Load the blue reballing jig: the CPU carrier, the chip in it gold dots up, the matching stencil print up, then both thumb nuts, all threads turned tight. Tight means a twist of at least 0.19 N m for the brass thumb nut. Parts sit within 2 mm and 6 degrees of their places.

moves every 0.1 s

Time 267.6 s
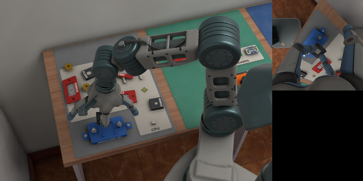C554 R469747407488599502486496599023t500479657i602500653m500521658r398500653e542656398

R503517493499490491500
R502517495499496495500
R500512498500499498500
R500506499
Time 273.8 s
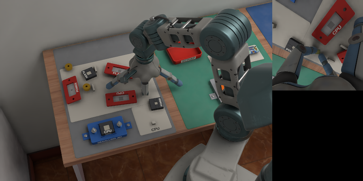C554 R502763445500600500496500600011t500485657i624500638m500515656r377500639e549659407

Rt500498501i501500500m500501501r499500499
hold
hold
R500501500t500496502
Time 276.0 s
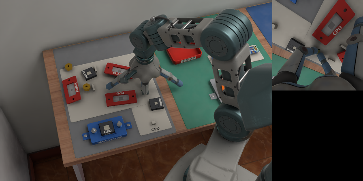C554 R502763445500600500496500600005t500488658i624500638m500512658r377500638e550659407

Ri496500504r506500505
Ri496500503
hold
Ri498500502r504500503
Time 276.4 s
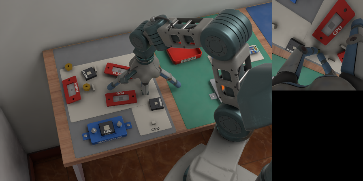C554 R502763445500600500496500600005t500488657i619500642m500512657r382500643e549659407

Ri495500504
R500499500
R500496499i498500502
R498488497501501501500i499500501r501500501
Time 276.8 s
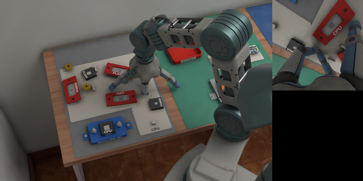C554 R502763444500600500496500600005t500488657i615500646m500512657r385500646e550659407

R496479494503502504500
R493475489505504507500i502500498
R491477484506507511500
R487481482506508514500
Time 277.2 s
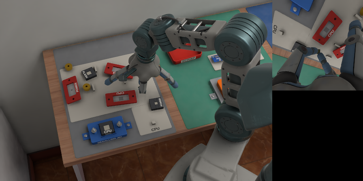C554 R499753440490599507503493600005t500488657i616500645m500512657r386500646e558656399

R486485480505508515500i498500502
R482487475503509514500
R477489468500510513500
R472492463496511510500i502500499
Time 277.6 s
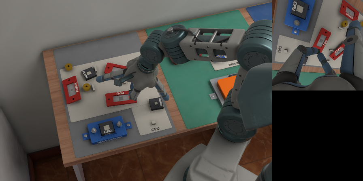C554 R491747430472595515518491598005t500488657i615500646m500512657r386500646e568654392

R470495461492511506500
R470499463490511500500
R473503467490511493500e467503507
R477506473491510488500
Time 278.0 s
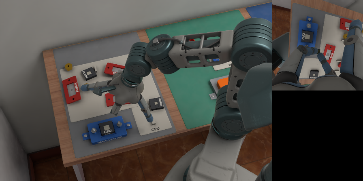C554 R478747414473596508535502594005t500488657i617500645m500512657r386500646e560655394

R483508478493508486500
R485509484495507487500
R488510487496507487500
R491511490497505490500
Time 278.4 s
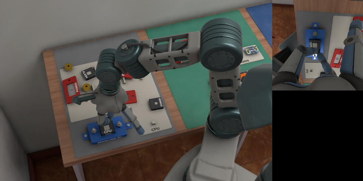C554 R473750406494600501546502589005t500488657i617500644m500512657r386500646e543657397

R493513493499502494500
R496511496500500497500
R499507498500500499500
hold
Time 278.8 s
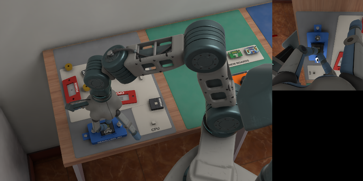C554 R471755404500600501548500588005t500488657i617500644m500512657r386500646e536659398

R500501500
hold
hold
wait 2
R500501500
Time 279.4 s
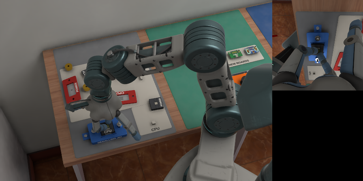C554 R471755404500600500548500588005t500488657i617500644m500512657r386500646e536659398

R501503500500501500500
R501504499
R500504499
R499503500
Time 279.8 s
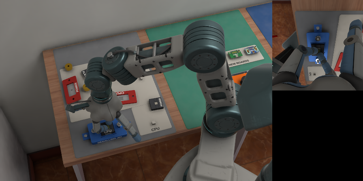C554 R471756404500600500549500587005t500488657i617500644m500512657r386500646e535659398

R500502500
R500501500
hold
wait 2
R500500501500501500500
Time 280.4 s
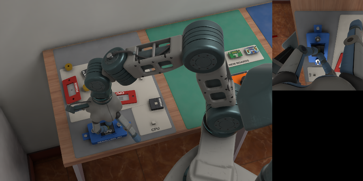C554 R471757404500600500549500587005t500488657i617500644m500512657r386500646e535659398

hold
hold
R500501500
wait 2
R500500500i501500499
Rt500501500i502500498m500498499r499500499
Rt500496500i504500496m500503500r495500496
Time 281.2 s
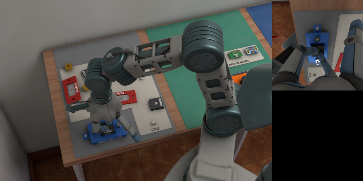C554 R471757404500600500550500587005t500488657i617500644m500512657r386500646e535659398

Rt500491500i505500495m500509500r491500493
Rt500490500i505500495m500510500r491500493
hold
hold
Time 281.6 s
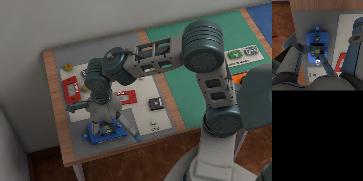C554 R471757404500600500550500587022t500479657i623500639m500520657r378500640e535659398

hold
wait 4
R500497500t500492500m500508500
R500493501t500491500m500509500
R502490505500498504500
